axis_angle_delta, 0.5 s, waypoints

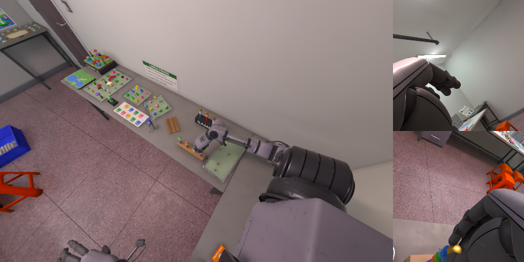R 348 -348 164, -1 -1 -100, 53 85 -1, 8, tips 14 36 124, 22 59 125, 5 59 125, -11 40 60, -27 38 55. L 443 257 383, 75 26 -61, -59 -17 -79, 96, tips 15 12 123, 26 -105 124, 5 -106 125, -16 -106 122, -40 -102 103. Base. Camera 197 -56 983, 28 -42 -87, -83 -55 0

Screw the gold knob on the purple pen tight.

right position: -0.1 0.3 0.0; rotation: 0.00 -0.01 -1.00 62.4; gripper: 0.0; thumb: 0.2 1.4 -0.5; index: -0.1 -0.6 -0.2; middle: 0.0 -0.8 -0.3; ring: 0.0 0.1 -0.3; little: 0.0 0.1 -0.2
left position: 0.0 0.0 0.0; rotation: 0.66 -0.26 0.70 0.1
base: 0.0 0.0 0.0
